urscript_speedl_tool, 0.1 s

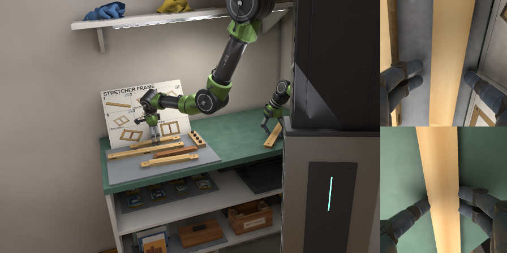R 358 643 1401, 7 100 -4, 88 -8 -46, 32, tips 0 -24 144, 12 25 146, -12 25 146. L -231 635 1414, 2 100 -6, -27 6 96, 53, tips 0 36 145, 12 -34 147, -12 -34 146. Base. Camera 662, -3 38 93, 100 9 0

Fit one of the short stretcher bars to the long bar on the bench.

speedl(in_tool([0.000, 0.000, 0.000, 0.00, 0.00, 0.00]), a=5) # right
rq_move(220) # right
set_thumb([0.000, 0.000, 0.000]) # right
set_index([0.000, 0.000, 0.000]) # right
set_middle([0.000, 0.000, 0.000]) # right
speedl(in_tool([0.000, 0.000, 0.000, 0.00, 0.00, 0.00]), a=5) # left
rq_move(159) # left
set_thumb([0.000, -0.045, -0.001]) # left
set_index([0.000, 0.036, -0.001]) # left
set_middle([0.000, 0.036, -0.001]) # left
set_base([0.000, 0.000, 0.00])
